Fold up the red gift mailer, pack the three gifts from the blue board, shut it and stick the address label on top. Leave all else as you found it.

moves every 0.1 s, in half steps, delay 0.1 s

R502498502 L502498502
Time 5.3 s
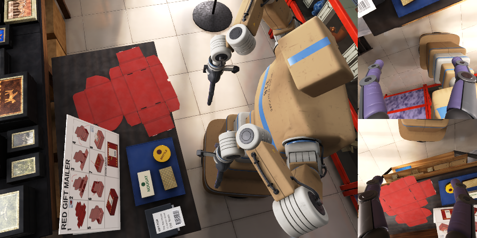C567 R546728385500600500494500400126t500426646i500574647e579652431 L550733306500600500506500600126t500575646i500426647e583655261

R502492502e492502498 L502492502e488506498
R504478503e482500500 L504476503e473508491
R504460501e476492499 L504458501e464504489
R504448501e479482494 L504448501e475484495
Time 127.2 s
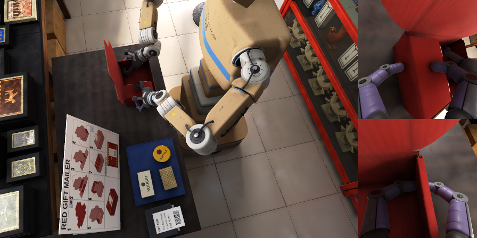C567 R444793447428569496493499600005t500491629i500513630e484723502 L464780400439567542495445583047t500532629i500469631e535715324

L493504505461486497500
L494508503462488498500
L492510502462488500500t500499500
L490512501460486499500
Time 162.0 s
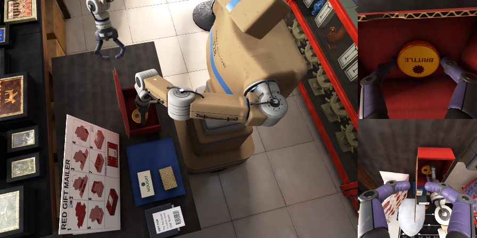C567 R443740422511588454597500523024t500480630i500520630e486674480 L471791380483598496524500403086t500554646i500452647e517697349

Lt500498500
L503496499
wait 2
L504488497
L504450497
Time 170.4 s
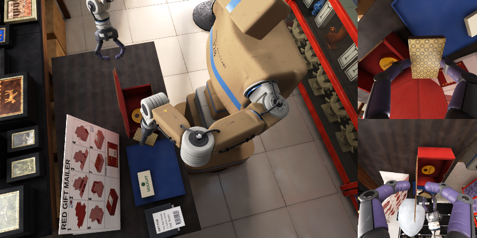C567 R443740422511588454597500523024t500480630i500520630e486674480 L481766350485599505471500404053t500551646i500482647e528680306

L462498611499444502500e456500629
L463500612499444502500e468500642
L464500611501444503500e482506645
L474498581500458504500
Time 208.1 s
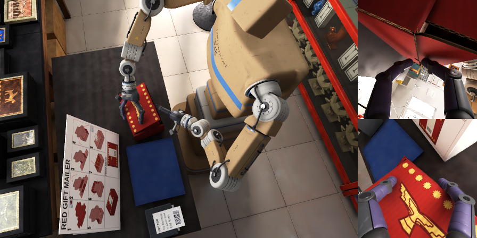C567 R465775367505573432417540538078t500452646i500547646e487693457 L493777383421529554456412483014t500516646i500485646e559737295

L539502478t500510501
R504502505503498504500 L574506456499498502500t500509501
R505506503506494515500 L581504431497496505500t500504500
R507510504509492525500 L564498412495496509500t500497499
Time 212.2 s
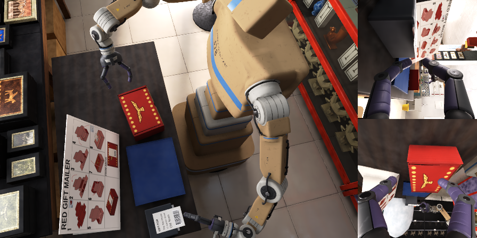C567 R448761406521585451592500540078t500453646i500548647e485687465 L525777264405503531496400499017t500516646i500483646e601738288

L480498496500500500500t500495500e482504499
R504496502 Lt500495500i500505500
Lt500495500i500505500
Lt500495500i500505500
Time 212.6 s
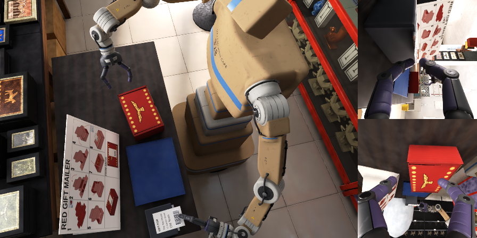C567 R448761406521585451592500540078t500453646i500548647e485687465 L521777263405503531496400499007t500511646i500487646e598738288

Lt500495500i500505500
Lt500496500i500505500
Li500505500
Lt500496498i500506497
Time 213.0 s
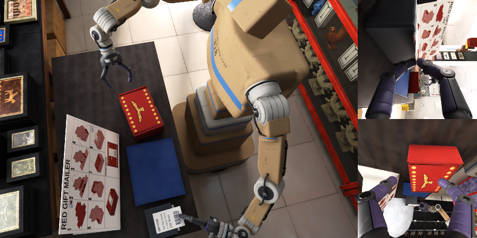C567 R448761406521585451592500540078t500453646i500548647e485687465 L521777263405503531496400499000t500506646i500492647e599738288

Lt500491495i500513493
Lt500487493i500518490
L503490504
L512474507501502489500i500518491e528438458
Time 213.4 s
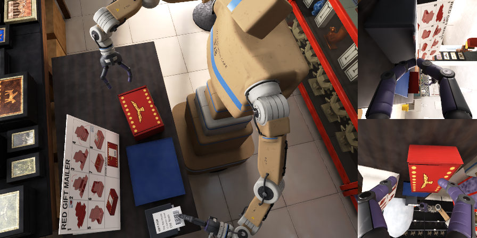C567 R448761406521585451592500540078t500453646i500548647e485687465 L521777263405503531496400499000t500505646i500493646e598738288

L525458513506502476500t500488494
L538442523511500467500
L535430528510498465500
L521424541510500465500
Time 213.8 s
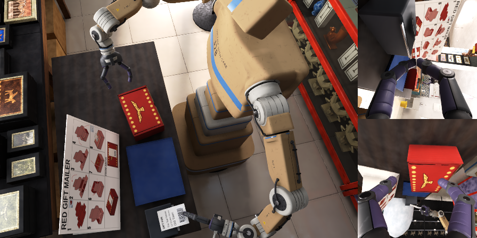C567 R448761406521585451592500540078t500453646i500548647e485687465 L525768266407517531480402494000t500505646i500493646e605716276

L495438563509504471500
L470454584508506477500
L451470597506508485500
L443482599506510489500
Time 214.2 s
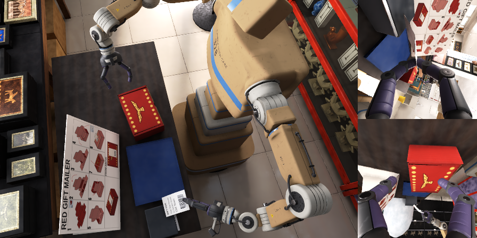C567 R448761406521584451592500540078t500453646i500548647e485688465 L523758279412533534461408488000t500505646i500493646e605686271

L442486598505510491500
L442486598505510491500
L440486597504508493500
L442486594506508494500
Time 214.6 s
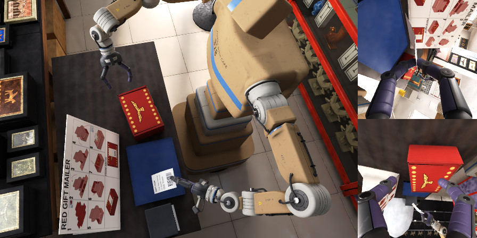C567 R448761406521585451592500540078t500453646i500548647e485687465 L510756300416537541455411487000t500505646i500493646e604684271

L441486595506508494500
L442488594505508491500
L442486594505508491500
L443486596505506491500
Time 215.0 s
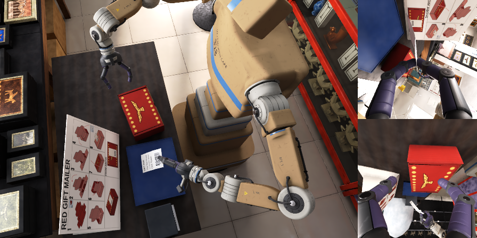C567 R448761406521585451592500540078t500453646i500548647e485687465 L498754319420539546450414487000t500505646i500493646e602697271

L444488597504506493500
L449488597504504493500
L454490600500500491500
L461490609500494488500
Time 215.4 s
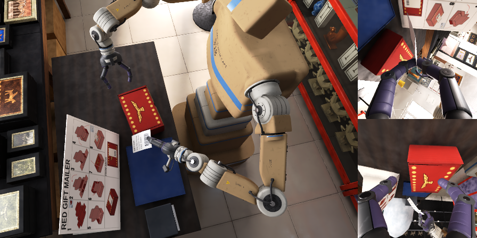C567 R448761406521585451592500540078t500453646i500548647e485687465 L486752339424541550446417485000t500505646i500493646e591718275

L472492610498488487500
L479492614495482488500
L486494613494476490500
L489494611493474492500
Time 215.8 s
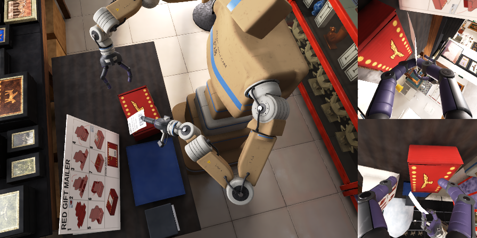C567 R448761406521585451592500540078t500453646i500548647e485687465 L480751361423548542441422481000t500505646i500493646e569731285

L491494600493476492500
L490494593494478494500
L492492569495484497500e399482609
L498494533
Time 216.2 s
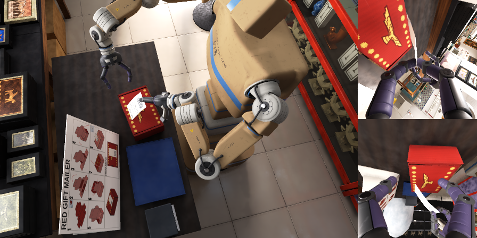C567 R448761406521585451592500540078t500453646i500548647e485687465 L477751381420553528441423474000t500505646i500493646e544735307

hold
hold
hold
hold
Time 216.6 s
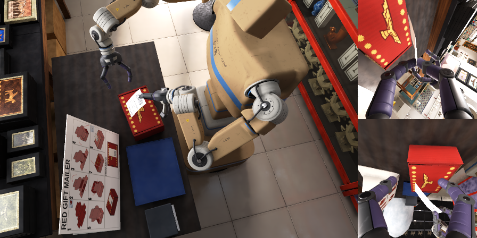C567 R448761406521584451592500540078t500453646i500548647e485687465 L477751383419553526441423474000t500505646i500493646e538734315

hold
L505496498
hold
hold
hold
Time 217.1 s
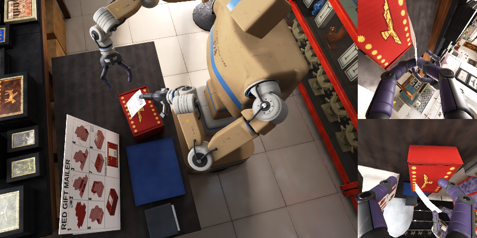C567 R448761406521584451592500540078t500453646i500548647e485687465 L477751383420553526441424474000t500505646i500493646e538734315

L498510508
L487524511
L485532506500498500500
L497536505503498499500
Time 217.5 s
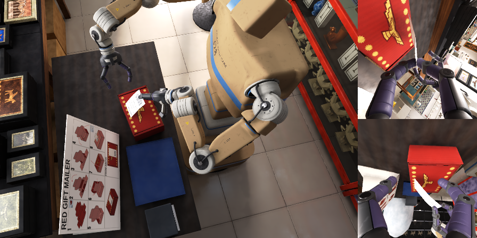C567 R448761406521584451592500540078t500453646i500548647e485687465 L475755384420554525441424474000t500505646i500493646e539733311

R509500491 L512540507504500497500
R519510460 L519540506504500493500
R529520431 L521536507506500489500
R532522424502498501500 L520534509508500486500
